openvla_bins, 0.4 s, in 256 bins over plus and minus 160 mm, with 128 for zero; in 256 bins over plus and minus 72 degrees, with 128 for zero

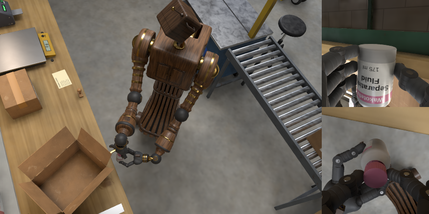R -266 304 1786, -15 48 86, -64 -71 29, 26, tips 0 -23 144, 23 79 145, 0 21 146, -23 79 145. L -266 347 1865, -100 -1 9, -5 86 -50, 44, tips 0 32 145, 23 -28 147, 0 -30 146, -23 -29 146. Camera 2655, 13 -48 -87

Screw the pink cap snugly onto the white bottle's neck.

128 128 128 128 128 128 82 128 120 128 128 137 123 128 135 128 128 137 123 128 128 128 128 128 128 59 128 128 128 128 129 127 128 128 128 128 128 128
